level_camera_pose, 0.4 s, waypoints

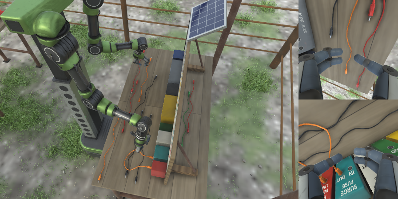R -28 1311 527, 15 98 14, 52 -20 83, 24, tips 0 -21 130, 12 20 131, -12 20 131. L -44 1305 1221, 31 95 -5, -93 31 19, 24, tips 0 21 129, 12 -20 131, -12 -20 130. Base. Camera 2248, 0 83 56, 100 0 0
R493828382515598514552480583024t500500500i500500500m500500500 L489826555531595495407531519024t500500500i500500500m500500500 B500500500

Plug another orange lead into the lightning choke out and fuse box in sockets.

R489826422528595512582469548025 L495830570523597497405523520025
